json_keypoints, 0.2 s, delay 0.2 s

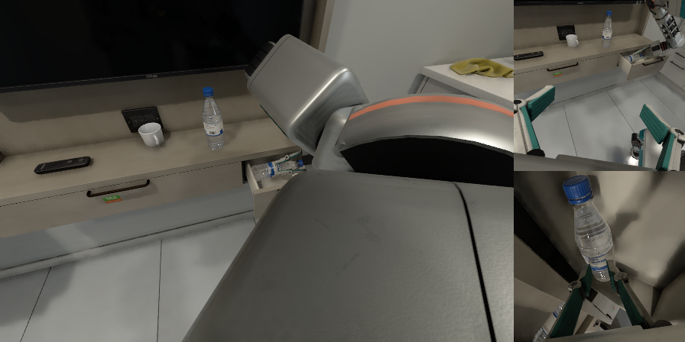R 387 -644 691, 80 3 -60, -52 52 -68, 29. L 461 71 973, 27 -84 -47, -96 -24 -13, 144. Camera 179 -72 1243, 35 -63 -69, -88 -48 0
{"right": {"points": [290.8, -647.2, 762.1, 399.8, -656.7, 707.2, 374.5, -631.5, 674.2]}, "left": {"points": [428.0, 171.6, 1030.2, 381.9, 51.4, 962.8, 539.6, 90.8, 984.0]}}

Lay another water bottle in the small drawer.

{"right": {"points": [292.0, -648.2, 762.3, 402.3, -659.1, 710.3, 377.8, -634.8, 676.0]}, "left": {"points": [428.1, 171.7, 1030.2, 382.0, 51.4, 962.7, 539.8, 90.9, 984.0]}}
